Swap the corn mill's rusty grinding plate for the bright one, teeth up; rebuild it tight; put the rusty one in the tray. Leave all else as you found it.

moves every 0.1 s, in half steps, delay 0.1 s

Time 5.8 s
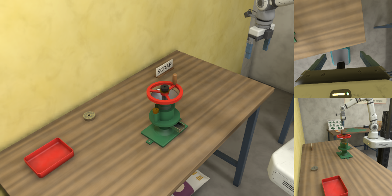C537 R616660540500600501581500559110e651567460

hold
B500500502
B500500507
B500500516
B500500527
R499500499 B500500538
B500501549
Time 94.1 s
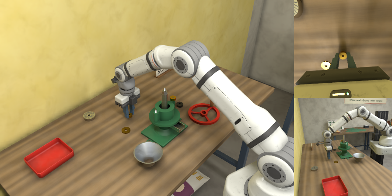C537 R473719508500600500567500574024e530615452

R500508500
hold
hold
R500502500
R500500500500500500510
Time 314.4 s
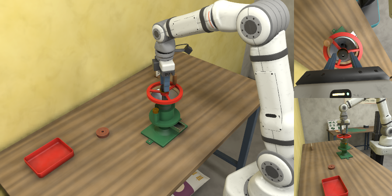C537 R512665486500600500520500402042e568572420

R500504500500500500460
R499500501500500500466
hold
hold
R499500501500456500500
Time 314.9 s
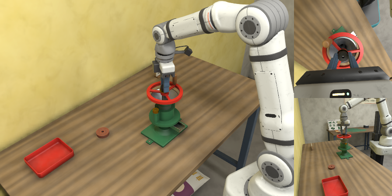C537 R513666486500600500520500402032e568572421

R499500501500412500500
R500500500500388500500
R501500501499384501500
R501500501499380501500
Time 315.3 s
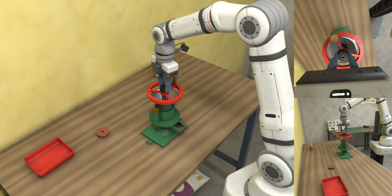C537 R512666486500600500569500428031e568572420

R501500501499382501500
R501500501499384501500
R501500501499386501500
R501500501499386501500
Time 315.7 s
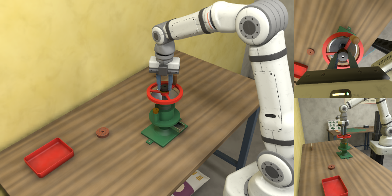C537 R512666486500600500600500501031e568572420

R501500501499386501500
R501500501499388501500
R501500501499388501500
R501500501497386503500
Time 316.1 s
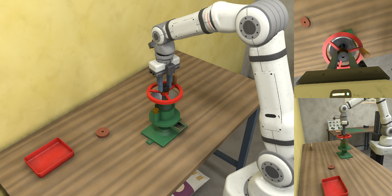C537 R512666486501600501570499572031e568572420

R500500500497386503500
R500500500499386501500
R500500500497386500500
R500500500497386500500
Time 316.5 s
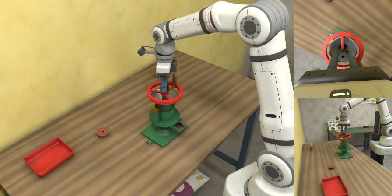C537 R512666486500600501487499599031e568572420

R500500500497394500500
R500500500497432500500
R500500500497472500500
hold
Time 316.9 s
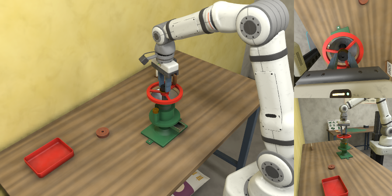C537 R512666486500600501442499581031e568572420

hold
R500500500499500499517
hold
hold
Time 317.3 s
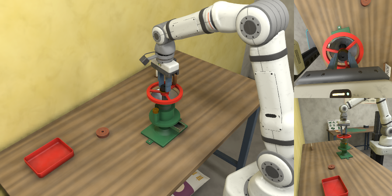C537 R512666486500600501441500581038e568572420

hold
hold
R500504500
R500510500500500500460
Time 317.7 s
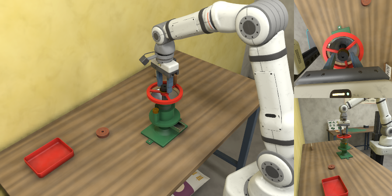C537 R512666486500600500441500581048e567572421

R500510500500500500460
R500504500500500500460
R500498500500500500460
hold
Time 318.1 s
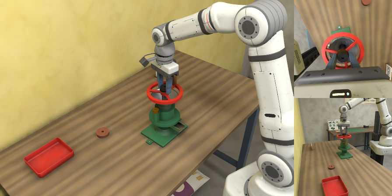C537 R512667486500600500441500581038e567572421

hold
R500500500
R500502500
R500504500
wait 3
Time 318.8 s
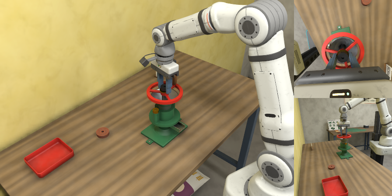C537 R512667486500600500441500581038e567572421

R500502497
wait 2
R503502500
R501502501
hold
R499502501500500500500
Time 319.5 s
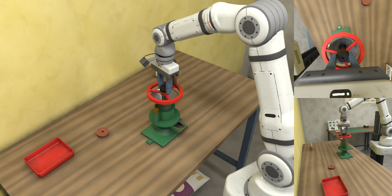C537 R512667486500600500441500581038e567572421

hold
R497502500
R497502497
hold
R501502496
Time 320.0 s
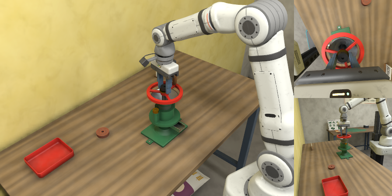C537 R512667486500600500441500581038e567572421

R503502497
R503502500
R504502501
R501502501
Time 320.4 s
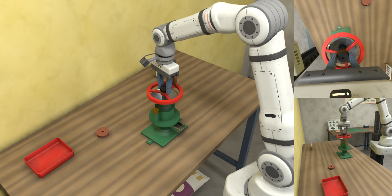C537 R512667486500600500441500581038e567572421

R500502500
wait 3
R499500499500500500510
hold
hold
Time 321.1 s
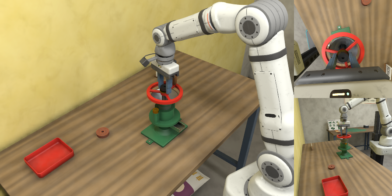C537 R512667486500600500441500581038e567572421

hold
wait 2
R500498500500498500500
R500492503500484500500
R500488503500466500500
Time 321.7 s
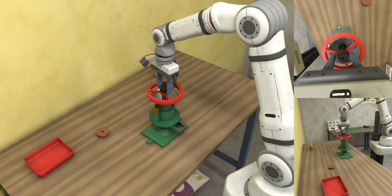C537 R512667486500600500440500580048e567572421

R501490501499436501500
R500496500499410501500
R500500500500396500500
R500500500500394500494
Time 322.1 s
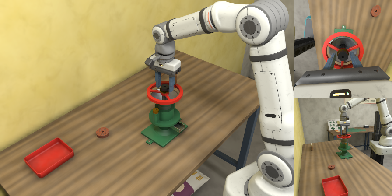C537 R512665486500600500409500542048e568572420

R500500500499394501500
R500500500499402501500
R500500500500436500500
R500500500500472500500
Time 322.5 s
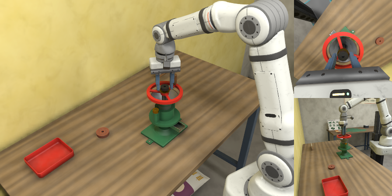C537 R512666486500600500404500474042e568572421

hold
R500500500500500500460
R500500500500502500460
R500500500500502500467
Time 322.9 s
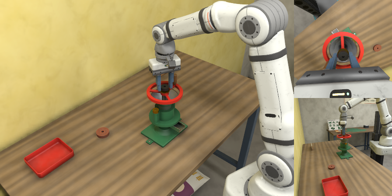C537 R512666486500600500405500468032e568572421

hold
R501500499500508500500
R501500499500544500500
R501500499500586500500
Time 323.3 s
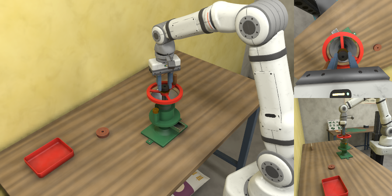C537 R512666486500600500404500473031e568572421

R501500499501610499500
R500500500501616499500
R500500500500616497500
R500500500500614497500
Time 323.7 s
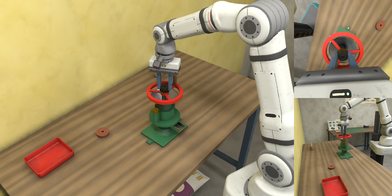C537 R512666486499600500411499546031e568572420

R500500500500614497500
R500500500500616497500
R500500500500616497500
R499500501500614497500
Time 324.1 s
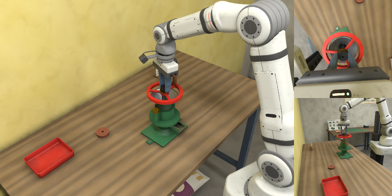C537 R513666486499600500472499596031e568572420

R499500501500614497500
R499500501499616499500
R499500501499616499500
R499500501499616499500
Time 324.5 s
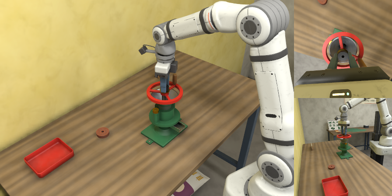C537 R513666486500600500550500587031e568572420

R499500501499616499500
R500500503500616500500
R500500503501616499500
R500500503501616499500
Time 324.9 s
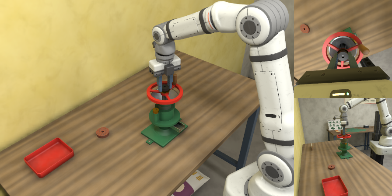C537 R512666486500600500597500524031e568572420

R500500503501616499500
R500500503500614497500
R501500504500614497500
R501500504500616497500
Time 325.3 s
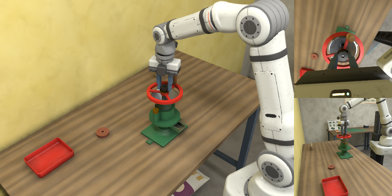C537 R512666486499600500585501447031e568572420

R503500503500616497500
R503500503500616497500
R503500503499616496500
R503500503499616496500
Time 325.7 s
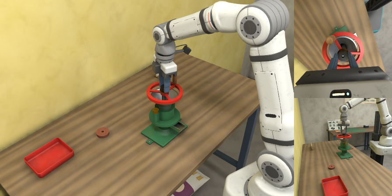C537 R512666486499600500520501402031e568572420

R501500501499614496500
R503500500500608497500
R503500500499570499500
R503500500499530499500
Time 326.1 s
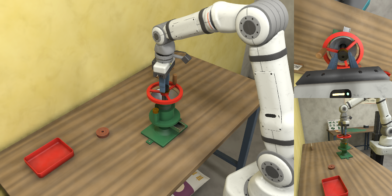C537 R512666486500600500447500416031e568572420

hold
hold
R503498500499498499510
hold
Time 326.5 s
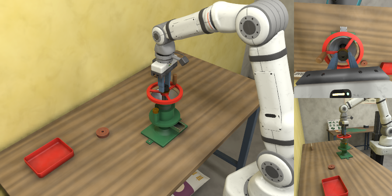C537 R512666486500600500441500419031e568572420

hold
hold
R499500499500492500500
R500500500500454500500
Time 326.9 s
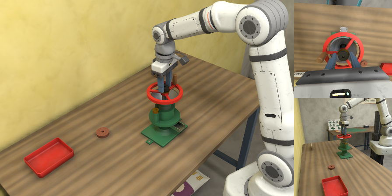C537 R512666486500600500442500418041e568572421

R500500500500410500500
R500500500499386501500
R500500500499382501500
R500500500499380501500
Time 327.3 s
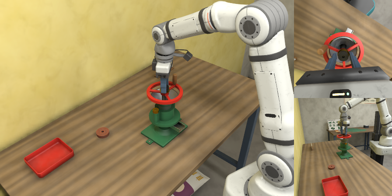C537 R512666486500600500500500400041e568572421

R500500500499380501500
R500500500499380501500
R500500500499380501500
R500500500500380500500
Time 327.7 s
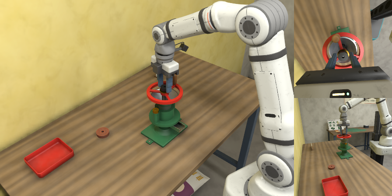C537 R512666486500600500574500433041e568572421

R500500500501382501500
R500498500499382501500
R500498500499380501500
R500500500499380501500
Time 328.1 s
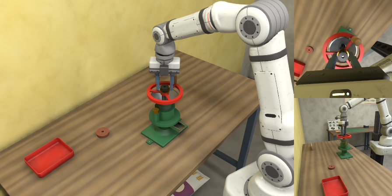C537 R512666486500600500600500510041e568572421

R500500500500380500500
R500500500500380500500
R500500500499380501500
R500500500499382501500
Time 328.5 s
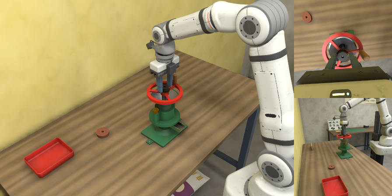C537 R512666486500600500559500581041e568572421

R500500500499382501500
R499500499500380500500
R500500500500380500500
R500498500500380503500
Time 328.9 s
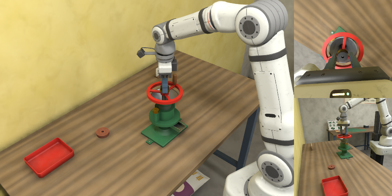C537 R512666486500600500480500598041e567572421

R500500500499380501500
R500500500499380501500
R500500500500388500500
R500498500501428501500
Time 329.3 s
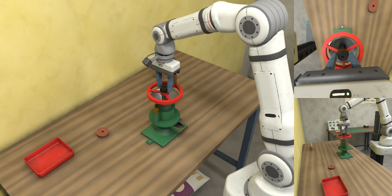C537 R512666486500600500414500551041e567572421

R500500500500470500500
R500500500
R500500500500500500460
hold
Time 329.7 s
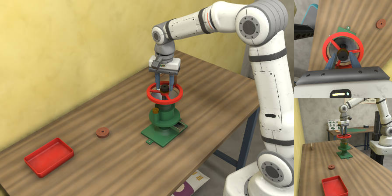C537 R512666486500600500405500530041e567572421

hold
hold
hold
hold
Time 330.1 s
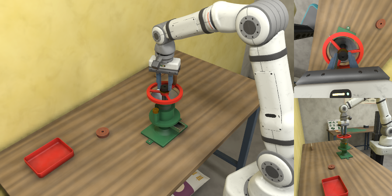C537 R512666486500600500405500530031e568572420

R500502500500508500500
R500502500500544500500
R500502500500584500500
R500502500500608500500
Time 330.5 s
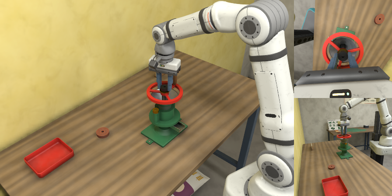C537 R512666486500600500417500556031e568572420

R500502500501612499500
R500502500501614499500
R500502500500614497500
R500502500500612497500
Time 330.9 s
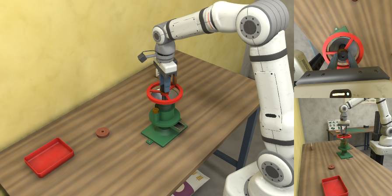C537 R512666486500600500481500598031e568572420

R500502500500612497500
R499502501499612499500
R499502501500612500500
R499502501501612499500
